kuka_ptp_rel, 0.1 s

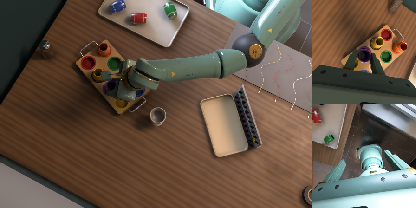R joints 131 11 -94 101 -96 104 -124, 412 17 230, 0 0 -100, 0 -100 0, 110. L joints 81 48 -51 54 100 -83 2, 701 457 79, 47 -17 -87, -34 -94 0, 37. Torso joints 225. Camera 680 843 1324, -8 -24 -97, -99 16 4

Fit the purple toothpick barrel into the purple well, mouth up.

L: PTP_REL {A1 -0.49, A2 -0.53, A3 -0.05, A4 -0.41, A5 -0.56, A6 0.89, A7 -0.35}
L: GRIP(0.0)
